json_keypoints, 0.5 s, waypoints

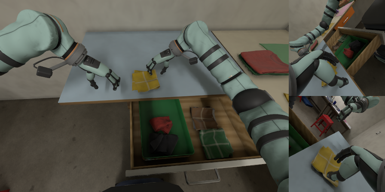R 620 -105 190, 4 11 -99, -4 99 11, 38, tips 13 14 104, 18 65 105, 4 65 105. L 499 98 249, 0 0 -100, 9 100 0, 51, tips 13 -8 104, 17 -71 105, 4 -71 105. Base. Head -5 38. Camera 228 -7 568, 57 -7 -82, -8 -100 3
{"right": {"points": [615.2, -118.6, 309.3, 621.2, -134.2, 187.0, 618.8, -76.4, 193.4], "thumb": [12.6, 14.1, 104.3], "index": [18.0, 64.6, 105.3], "middle": [3.6, 65.2, 105.5]}, "left": {"points": [498.8, 97.2, 368.8, 502.1, 132.6, 248.8, 495.6, 62.4, 248.7], "thumb": [12.9, -7.9, 104.3], "index": [17.2, -71.0, 105.0], "middle": [3.7, -71.0, 105.2]}, "base": [0.0, 0.0, 0.000], "head": [-0.087, 0.664]}

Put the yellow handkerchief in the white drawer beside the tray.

{"right": {"points": [624.7, -111.2, 280.7, 631.8, -126.9, 158.4, 629.0, -69.0, 164.7], "thumb": [12.7, 13.8, 104.3], "index": [18.0, 64.7, 105.3], "middle": [3.6, 65.3, 105.5]}, "left": {"points": [498.2, 97.0, 369.2, 501.5, 132.6, 249.3, 495.0, 62.1, 249.1], "thumb": [13.0, -7.1, 104.2], "index": [17.2, -71.0, 105.1], "middle": [3.7, -70.8, 105.1]}, "base": [-0.2, 0.1, 0.000]}
